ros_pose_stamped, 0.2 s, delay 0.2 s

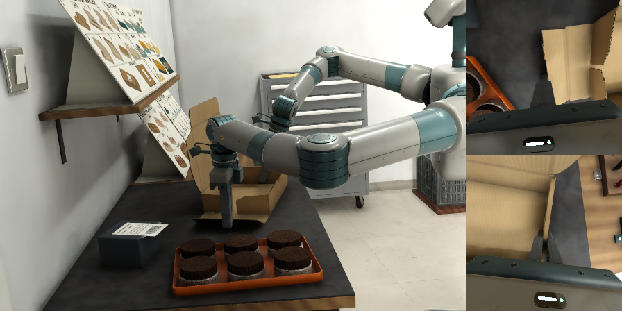R 664 -167 24, 35 -2 -94, -4 -100 1, 9. L 685 273 28, 6 -8 -99, -4 -100 8, 0. Base. Camera 333 1547 519, 24 -94 -23, -97 -23 -8
right_pose: {position: {x: 0.6639, y: -0.1668, z: 0.0238}, orientation: {x: 0.984, y: -0.021, z: 0.177, w: 0.007}}
right_gripper: {position: 0.0088}
left_pose: {position: {x: 0.6852, y: 0.2726, z: 0.0280}, orientation: {x: 0.999, y: -0.018, z: 0.031, w: 0.041}}
left_gripper: {position: 0.0000}
base: {forward: 0.0000, left: 0.0000, turn_left: 0.000}

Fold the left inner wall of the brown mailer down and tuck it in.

right_pose: {position: {x: 0.6635, y: -0.1656, z: 0.0220}, orientation: {x: 0.985, y: -0.021, z: 0.174, w: 0.005}}
right_gripper: {position: 0.0000}
left_pose: {position: {x: 0.6794, y: 0.2331, z: 0.0860}, orientation: {x: 0.988, y: -0.017, z: 0.154, w: 0.025}}
left_gripper: {position: 0.0002}
